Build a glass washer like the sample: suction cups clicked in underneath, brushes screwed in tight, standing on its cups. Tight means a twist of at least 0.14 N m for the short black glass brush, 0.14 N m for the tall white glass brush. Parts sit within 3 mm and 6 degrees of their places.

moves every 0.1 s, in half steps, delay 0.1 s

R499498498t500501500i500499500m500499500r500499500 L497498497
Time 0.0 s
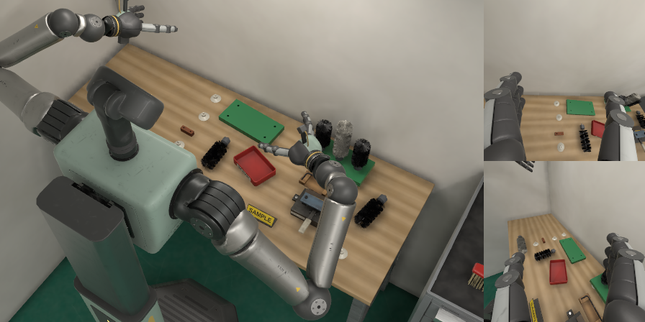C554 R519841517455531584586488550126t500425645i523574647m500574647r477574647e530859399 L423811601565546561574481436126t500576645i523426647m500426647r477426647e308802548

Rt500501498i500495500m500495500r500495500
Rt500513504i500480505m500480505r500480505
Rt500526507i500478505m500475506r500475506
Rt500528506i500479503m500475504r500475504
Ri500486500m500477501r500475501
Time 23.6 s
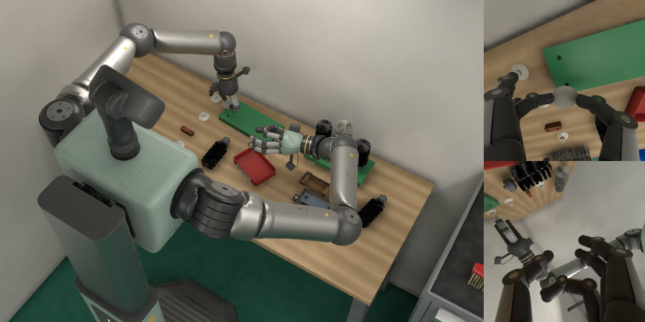C554 R499870540407509535464462415034t500473645i523531646m500525647r477478597e550839439 L474907600500600500554500416030t500526630i523422645m500478631r477422645e412802572

L493534485
L495532488
L496520495
L497510497
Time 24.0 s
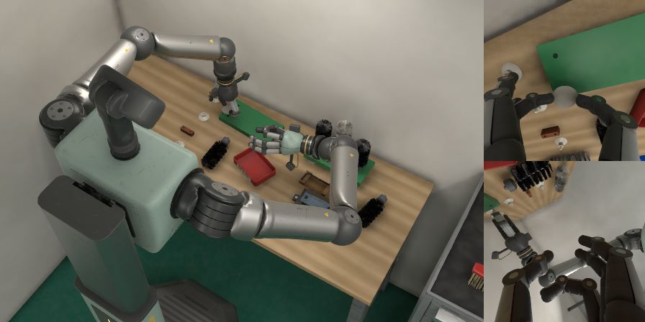C554 R499870540407509535464462415034t500473645i523531646m500525647r477478597e550839439 L473913598500600500554500416030t500526630i523422645m500478631r477422645e412805572

L497506497
hold
L497500500
L497502500
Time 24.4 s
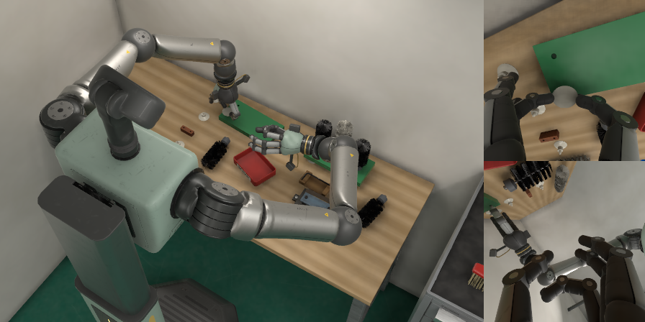C554 R499870540407509535464462415034t500473645i523531646m500525647r477478597e550839439 L473915598500600500554500416030t500526630i523422645m500478631r477422645e412806572

L497506500
L496508498
L496506498
hold
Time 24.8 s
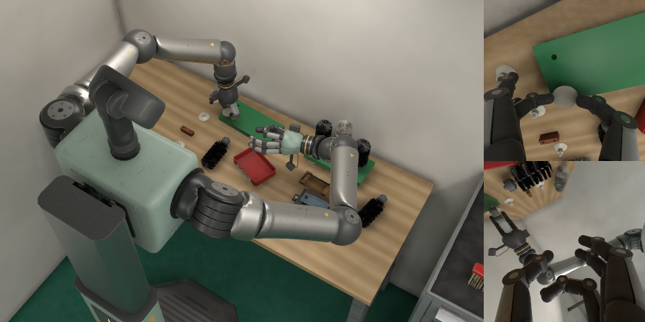C554 R499870540407509535464462415034t500473645i523531646m500525647r477478597e550839439 L473916598500600500554500416030t500526630i523422645m500478631r477422645e413807571

hold
L499506498
L499510498
L496514498
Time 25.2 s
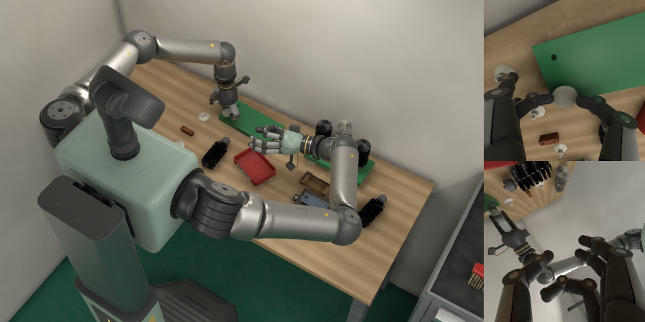C554 R499870540407509535464462415034t500473645i523531646m500525647r477478597e550839439 L473917598500600500554500416031t500526629i523422645m500478631r477422645e413808571

L497520500501500502500
L497526500
L496530498
L496530498
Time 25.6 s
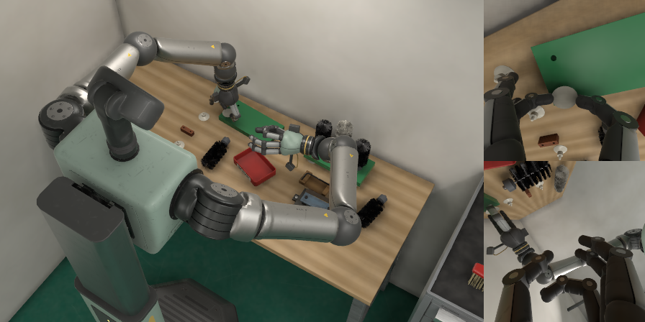C554 R499870540407509535464462415034t500473645i523531646m500525647r477478597e550839440 L473918598500600501554501416031t500526628i523422645m500477630r477422645e414809571

R498500504
hold
L496526501
L494514499
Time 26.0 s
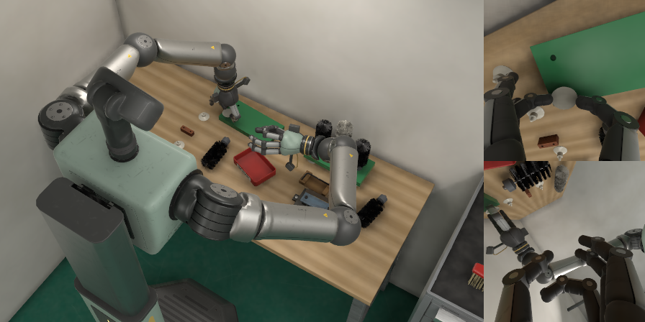C554 R499870540407509535464462415034t500473645i523531646m500525647r477478597e550839440 L473918598500600501554501416032t500525627i523422645m500476628r477422645e414809570

L496502498
L496496498
L496490498
hold
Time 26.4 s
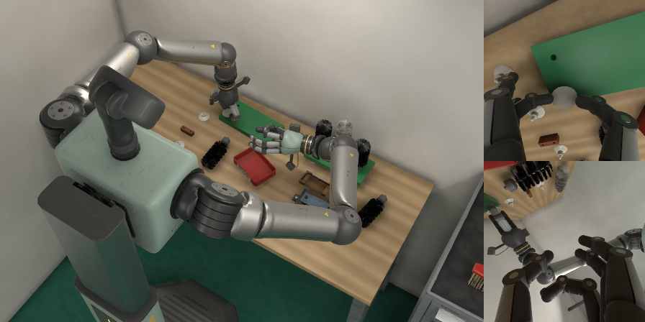C554 R499870540407509535464462415034t500473645i523531646m500525647r477478597e550839440 L473917598500600501554501416031t500525629i523422645m500477631r477422645e413808571

hold
hold
hold
Lt500490495m500517491
L497500500t500496499m500506498
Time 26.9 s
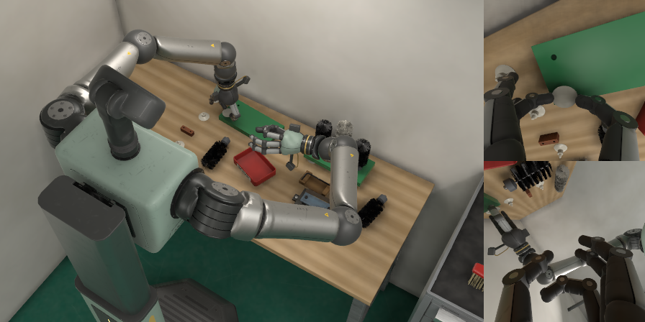C554 R499870540407509535464462415034t500473645i523531646m500525647r477478597e550839439 L473917598500600501554501416030t500525629i523422645m500477631r477422645e413807571

Lt500501500m500499500
L497500497
Lt500501500
L496494495t500502500m500498500
L493476488t500504500m500496500
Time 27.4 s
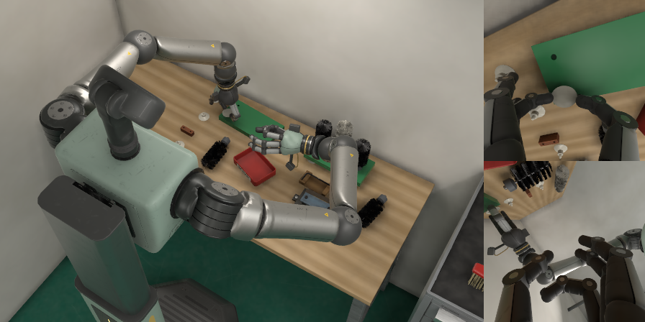C554 R499870540407509535464462415034t500473645i523531646m500525647r477478597e550839440 L473917598500600501554501416032t500526629i523422645m500476631r477422645e413808571

L487452477t500507499i500492496m500492499r500492496
L476436455t500509502i500486492m500491501r500486492
L465434438t500509505i500484491m500491505r500484491
L462454448i500487491r500487491
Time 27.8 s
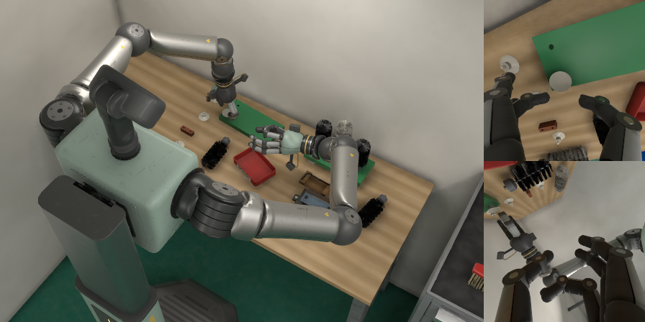C554 R499870540407509535464462415034t500473645i523531646m500525647r477478597e550839440 L471908593500600501554501416044t500531629i523416642m500469631r477416642e407801574

L469480469i500489491r500489491
L481496487i500495496r500495496
Li500492493r500492493
hold
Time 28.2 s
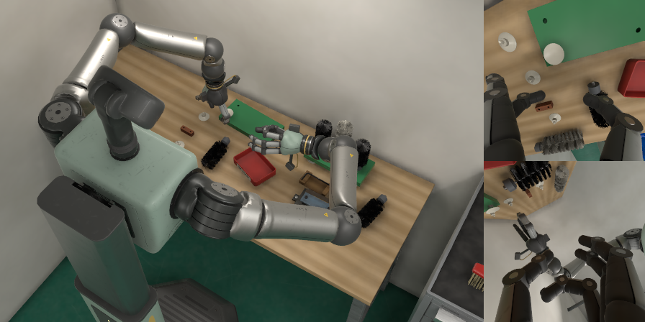C554 R499870540407509535464462415034t500473645i523531646m500525647r477478597e550839440 L465902585500600501554501416057t500538634i523404635m500463636r477404635e399797577

Li500496496r500496496
Li500497497r500497497
Li500497497r500497497 B501506500
Li500497498r500497498 B503517500
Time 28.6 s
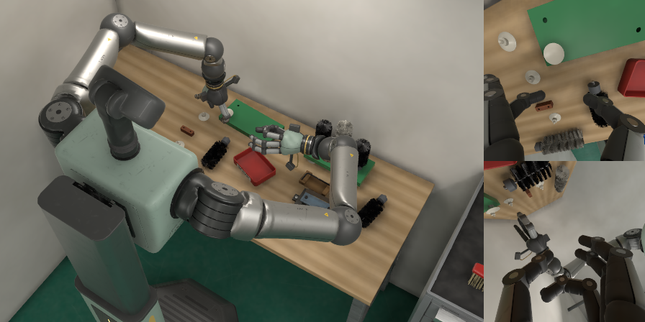C554 R499870540407509535464462415034t500473645i523531646m500525647r477478597e550839440 L465902585500600501554501416057t500538634i523400632m500463636r477400632e399797577

B506530500
L489502506499500498500 B508541500
B510549500
B511556500
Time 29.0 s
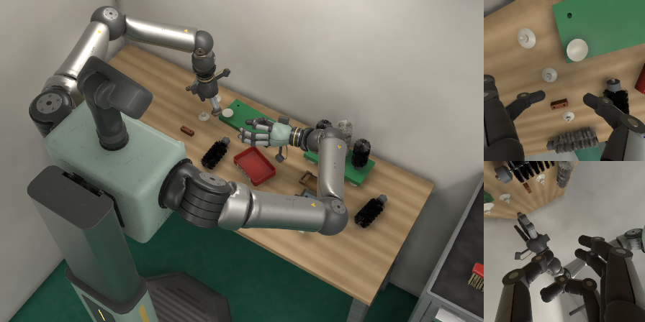C554 R489870550407509535464462415034t500473645i523531646m500525647r477478597e542840448 L455902595500600501554501416057t500538634i523398630m500463636r477398630e390797585

B512561500
B512563500
B512562500
L499498498 B511560500
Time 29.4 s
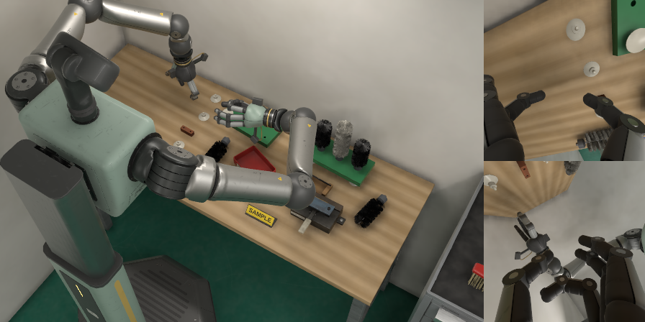C554 R469870569407509535464462415034t500473645i523531646m500525647r477478597e523839466 L435902614500600501554500416057t500538634i523398629m500463636r477398629e371797604

B511555500
B509547500
B507538500
B505528500
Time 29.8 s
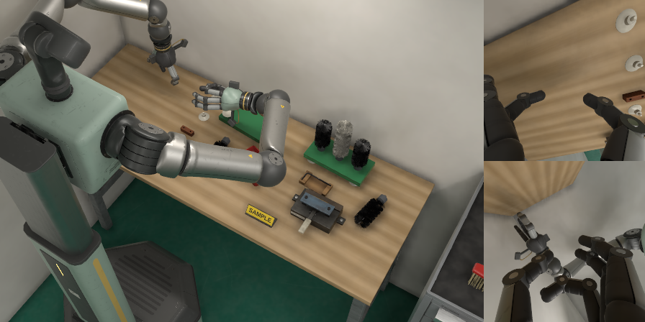C554 R452870586407509535464462415034t500473645i523531646m500525647r477478597e505839483 L418902631500600500554500416057t500538634i523398629m500463636r477398629e354797621

B503516500
hold
hold
hold
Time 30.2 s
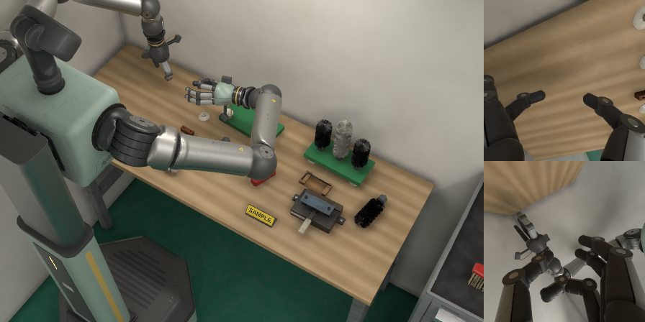C554 R448870590407509535464462415034t500473645i523531646m500525647r477478597e499839489 L414902635500600500554500416057t500538634i523398629m500463636r477398629e348797627

hold
hold
hold
hold
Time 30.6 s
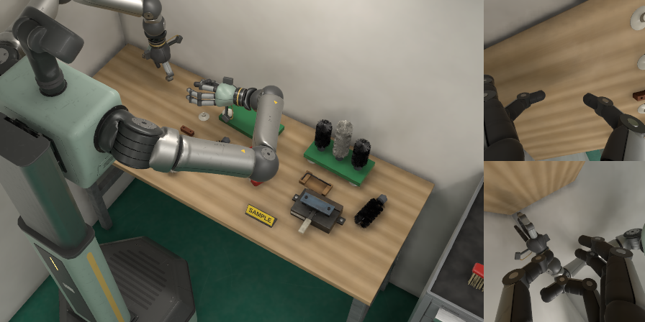C554 R448870590407509535464462415034t500473645i523531646m500525647r477478597e499839489 L414902635500600501554500416057t500538634i523398629m500463636r477398629e348797626

hold
hold
Lt500501501
Lt500508506i500506505m500493505r500506505
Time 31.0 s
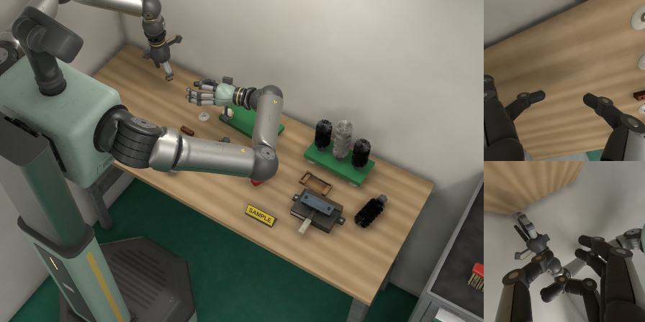C554 R448870590407509535464462415034t500473645i523531646m500525647r477478597e499839489 L414902635500600501554500416057t500538634i523398629m500463636r477398629e348797626

Lt500521511i500516511m500479510r500516511
Lt500528511i500524515m500471510r500524515
Lt500529505i500522512m500475505r500522512
hold
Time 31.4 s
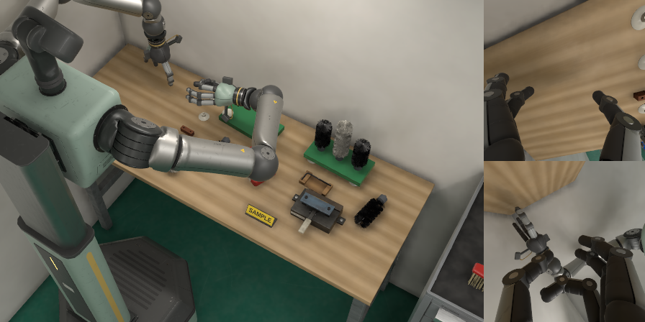C554 R448870590407509535464462415034t500473645i523531646m500525647r477478597e499839489 L414902635500600501554500416105t500561646i523416641m500438647r477416641e348797626

Lt500510498i500507503m500491499r500507503
hold
Lt500502500m500497500
Lt500500499i500502500m500502500r500502500
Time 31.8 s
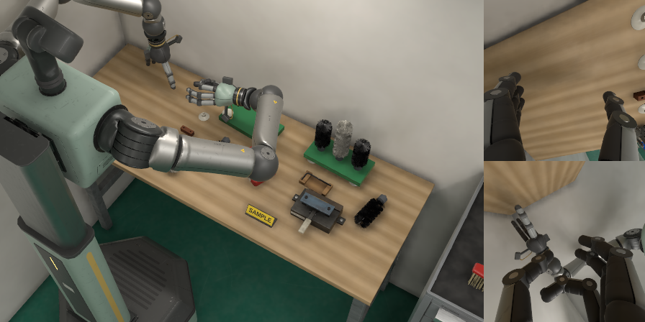C554 R448870590407509535464462415034t500473645i523531646m500525647r477478597e499839489 L414902635500600501554500416126t500574645i523425646m500426646r477425646e348797626

Lt500491503i500511503m500513504r500511503
Lt500480507i500513504m500513504r500513504
Lt500480506i500513503m500513503r500513503
Lt500483505i500513503m500513503r500513503
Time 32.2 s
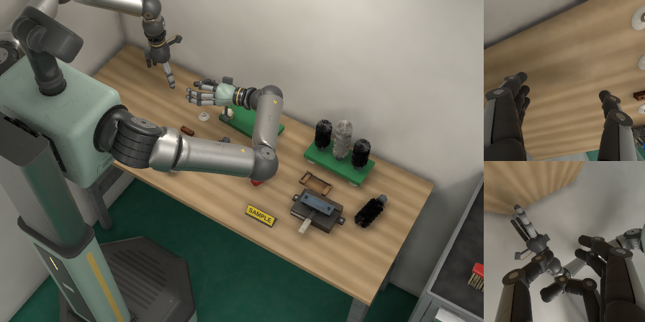C554 R448870590407509535464462415034t500473645i523531646m500525647r477478597e499839489 L414902635500600501554500416110t500564649i523436649m500437650r477436649e348797626

Li500513502m500513502r500513502
Lt500492501i500513502m500513502r500513502
Lm500513501r500513501
Lt500495500i500507500m500513501r500513501
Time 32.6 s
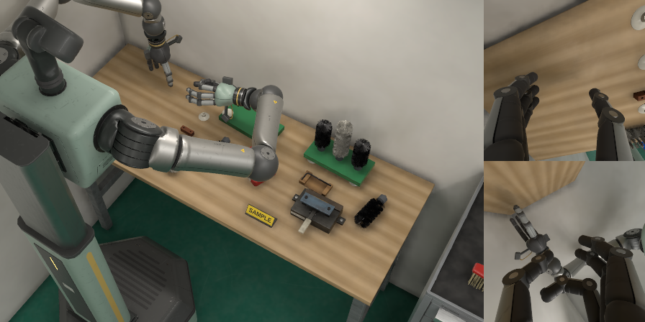C554 R448870590407509535464462415034t500473645i523531646m500525647r477478597e499839489 L414902635500600501554500416082t500551652i523451652m500452652r477451652e348797626

Lt500495499m500511500r500513500
Lt500494499i500504499m500508499r500513499
Lt500493499i500504499m500505499r500513499
Lt500492499i500504499m500505499r500513499
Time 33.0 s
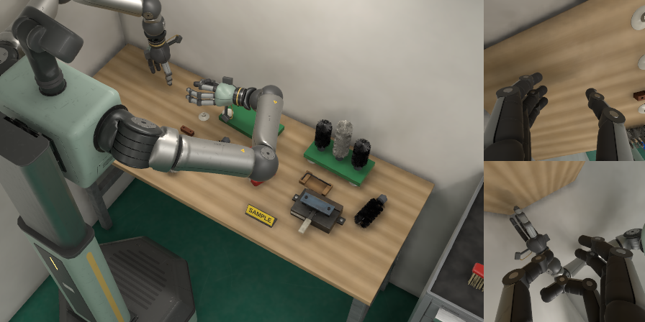C554 R448870590407509535464462415034t500473645i523531646m500525647r477478597e499839489 L414902635500600501554500416063t500545651i523457651m500465652r477467651e348797626

Rt500499500i500503501m500501500r500501503 Lt500491499i500504499m500505499r500513498
Rt500489503i500518503m500511503r500509524 Lt500492498i500504499m500504499r500513498
Rt500472505i500536501m500528504r500549551 Lt500492498i500504499m500504499r500513497
Rt500460502i500560487m500541501r500604538 Lt500493497i500504498m500503498r500512496
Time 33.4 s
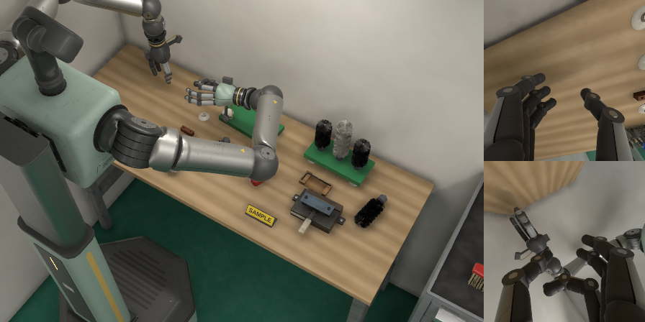C554 R448870590407509535464462415045t500468647i523541649m500531649r477482612e499839489 L414902635500600501554500416049t500536650i523462650m500469651r477482650e348797626

Rt500463498i500553481m500538497r500607511 Lt500493497m500503499r500512496
Ri500529486r500573487 Lt500493496i500503498m500503498r500512495
Rt500485496i500513491r500529486 Lt500494497i500504498m500503498r500512495
Rt500492497i500507494r500513491 Lm500503498r500511494
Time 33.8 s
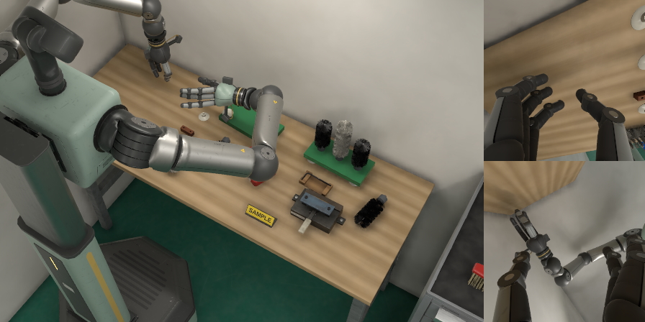C554 R448870590407509535464462415124t500430647i523596634m500572648r477589639e499839489 L414902635500600501554500416036t500527646i523466648m500474649r477496644e348797626

Rr500509494 Lm500503498r500511494
Ri500503497r500507495 L505500496503502497500r500511494
Rr500505496 L524504488509504492500r500510493
L545508479517506483500r500509493
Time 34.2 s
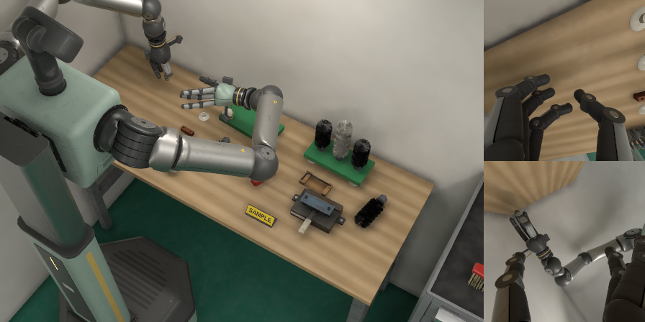C554 R448870590407509535464462415126t500425645i523602629m500573647r477600631e499839489 L415902634501600502553501415030t500525645i523469646m500477647r477510637e348797626

L564512471527506473500
L574514465532506466500r500504495
L576514463531502462500r500503496
L576514466530498457500r500502496
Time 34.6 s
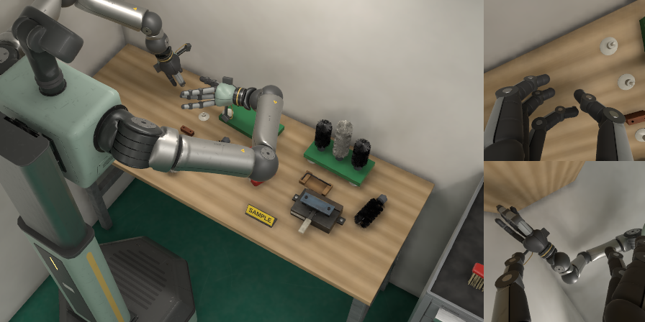C554 R448870590407509535464462415126t500425645i523602629m500574647r477602630e499839489 L431905628522595521550508414030t500525645i523469646m500477646r477517630e350800626

L576516466528494456500r500502496
L574518467527490454500r500502496
L574520470523484453500r500501496
L568520475518480456500r500501496
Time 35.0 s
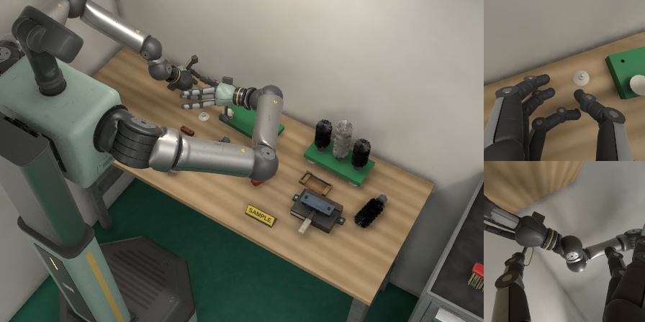C554 R448870590407509535464462415126t500424645i523602629m500574647r477602630e499839489 L448908622548577541558507419030t500525645i523469646m500477646r477519626e354809624

L550516488510486471500r500501496
L530512496506492485500r500501496
L513506500r500501496
L502500499500500497500r500501496
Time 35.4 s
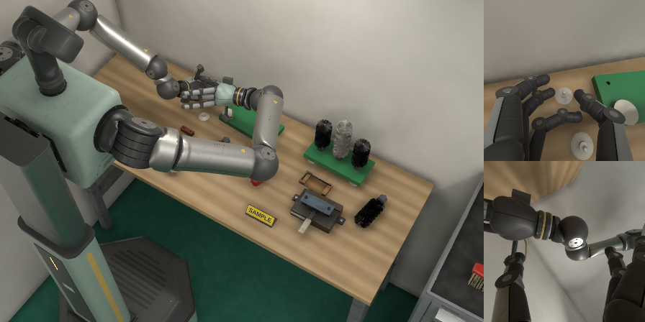C554 R449870590407509535464462415126t500424645i523602629m500574647r477602630e499839489 L458912619556565551567501426030t500525645i523469646m500477646r477521620e361818619

Lr500501496
Lr500501496
Lr500501496
Lr500501496
L498498501r500501496
L497500503r500500496
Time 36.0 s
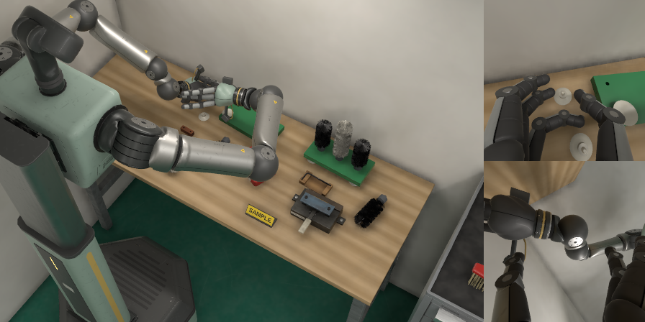C554 R448870590407509535464462415126t500424645i523602629m500574647r477602630e499839489 L458912619557565551567500425030t500525645i523469646m500477646r477522614e361818619

Lr500500496
L497498500r500500496
Lr500500496
Lr500500496
L501508502r500500496
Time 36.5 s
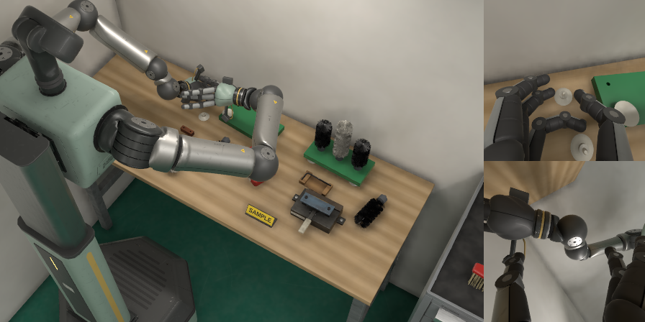C554 R448870590407509535464462415126t500424645i523602629m500574647r477602630e499839489 L458912620557565551567500425030t500525645i523469646m500477646r477523607e361818619

L504520505502500499500r500500496
L505530506r500500496
L505532506r500499496
L503526503r500499496
